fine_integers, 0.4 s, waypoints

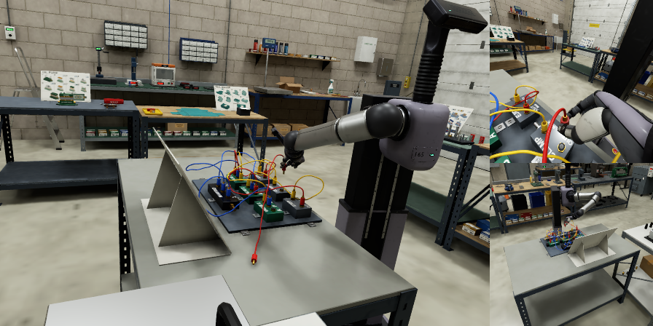R -60 -414 148, -55 -32 -77, -50 86 0, 3, tips 13 27 104, 13 49 105, 6 38 53, -9 36 47. Base. Camera 1104 -745 503, -95 15 -29, 13 99 8
-5998,-41404,14815,6422,-23773,2285,332,1294,2734,10412,1325,4868,10527,584,3783,5252,-873,3631,4692,0,0,0

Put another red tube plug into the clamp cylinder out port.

-5960,-41508,11553,6339,-23461,2351,0,1395,3485,10162,1425,4169,10277,579,3788,5326,-871,3635,4684,-45,-14,-3
